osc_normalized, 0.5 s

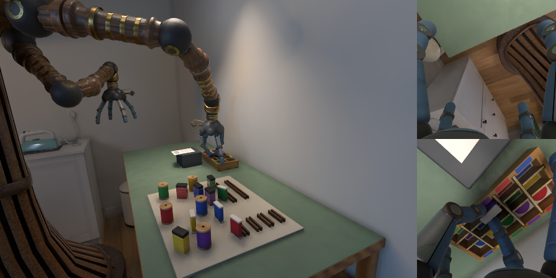R 721 -369 68, 3 10 -99, 92 -38 -1, 11, tips 0 -15 179, 124 0 173, 0 16 180, -124 0 173. L 447 139 252, 0 0 -100, 0 -100 0, 195, tips 0 110 179, 110 0 179, 0 -110 179, -110 0 179. Base. Camera -55 -1157 409, 67 70 -24, 71 -70 -5

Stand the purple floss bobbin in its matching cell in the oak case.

[-0.002, -0.001, 0.005, 0.000, 0.000, 0.000, 0.76, 0.000, -0.046, 0.002, 0.071, 0.000, -0.045, 0.000, 0.029, 0.002, -0.074, 0.000, -0.045, 0.000, 0.000, 0.000, 0.000, 0.000, 0.000, -1.00, 0.000, 0.000, 0.000, 0.000, 0.000, 0.000, 0.000, 0.000, 0.000, 0.000, 0.000, 0.000, 0.000, 0.000, 0.000]
